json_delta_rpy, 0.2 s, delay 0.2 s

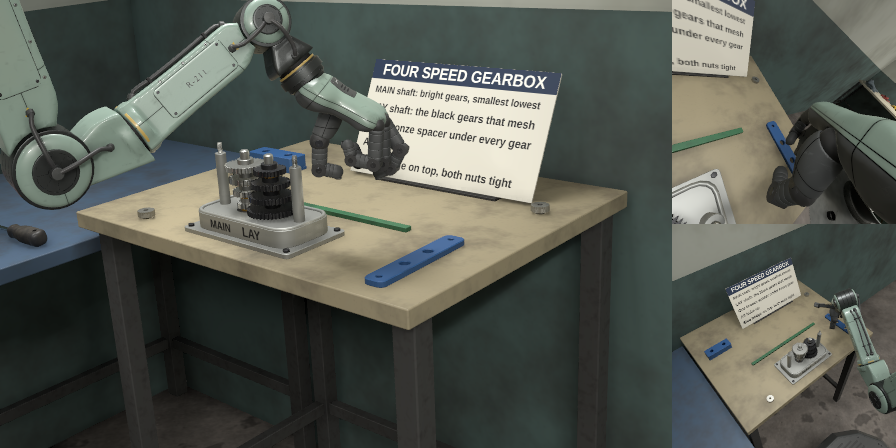R 539 -196 111, 1 4 -100, 59 -81 -3, 25, tips 22 25 128, 22 87 130, 8 53 90, -13 48 79. Base. Camera -426 -1104 494, 67 67 -32, 69 -72 -6

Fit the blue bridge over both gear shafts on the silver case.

{"arm": {"position": {"x": 1.4, "y": -17.4, "z": -12.9}, "rotation": {"roll": -0.3, "pitch": -0.1, "yaw": -7.9}}}
